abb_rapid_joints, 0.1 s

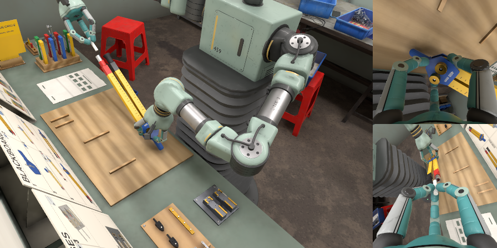R joints 94 70 -82 86 -77 111 -136, 445 -324 1105, -10 75 -65, 51 -53 -68, 4, tips 0 -8 146, 10 6 145, -9 5 146. L joints 66 22 -79 115 -138 97 28, 400 -29 869, -1 -33 -94, 86 -49 16, 51, tips 0 37 146, 18 -12 145, -35 -22 146. Torso joints 363. Base. Camera 855 556 1586, -54 -51 -67, -74 66 10
T_ROB_R: MoveAbsJ [94.5,69.8,-82.2,86.4,-76.8,110.5,-136.5], vmax, fine, tool0;
T_ROB_R: g_MoveTo 3.7;
T_ROB_R: Set_thumb [0.0,-8.2,145.7];
T_ROB_R: Set_index [9.5,5.6,145.4];
T_ROB_R: Set_middle [-8.9,5.1,145.6];
T_ROB_L: MoveAbsJ [66.3,22.0,-78.7,114.5,-137.9,97.1,28.0], vmax, fine, tool0;
T_ROB_L: g_MoveTo 50.7;
T_ROB_L: Set_thumb [0.0,36.9,146.0];
T_ROB_L: Set_index [18.1,-11.5,144.6];
T_ROB_L: Set_middle [-35.3,-21.9,146.0];
Set_torso [363.4];
Set_base [0.0,0.0,0.0];

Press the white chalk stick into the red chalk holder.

T_ROB_R: MoveAbsJ [94.3,69.7,-82.2,86.3,-76.8,110.4,-136.6], vmax, fine, tool0;
T_ROB_R: g_MoveTo 4.2;
T_ROB_R: Set_thumb [0.0,7.6,136.1];
T_ROB_R: Set_index [-10.3,-4.6,132.4];
T_ROB_R: Set_middle [10.8,-5.8,131.5];
T_ROB_L: MoveAbsJ [66.1,22.2,-78.4,114.8,-137.8,96.8,28.0], vmax, fine, tool0;
T_ROB_L: g_MoveTo 35.6;
T_ROB_L: Set_thumb [0.0,25.2,143.0];
T_ROB_L: Set_index [10.5,-12.6,142.7];
T_ROB_L: Set_middle [-18.2,-7.5,140.0];
Set_base [-0.1,0.0,0.0];
